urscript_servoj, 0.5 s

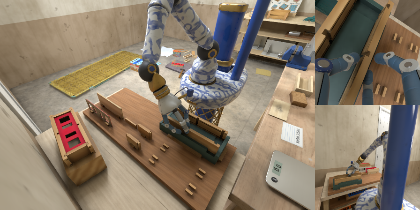R joints 39 38 45 112 22 43 -17, 479 138 105, -2 65 -76, 100 0 -3, 28, tips 0 -23 147, 19 11 147, -18 11 147. Torso joints 532. Base. Camera 824 308 544, -57 -50 -65, -65 76 -1
servoj([0.6860, 0.6649, 0.7916, 1.9630, 0.3847, 0.7450, -0.2908])
rq_move(205)
set_thumb([0.000, -0.023, 0.147])
set_index([0.019, 0.011, 0.147])
set_middle([-0.018, 0.011, 0.147])
set_torso([0.532])
set_base([0.000, 0.000, 0.0000])

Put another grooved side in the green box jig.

servoj([0.7046, 0.6070, 0.8055, 1.9429, 0.3927, 0.8144, -0.2685])
rq_move(196)
set_thumb([0.000, -0.024, 0.147])
set_index([0.021, 0.012, 0.147])
set_middle([-0.023, 0.012, 0.148])
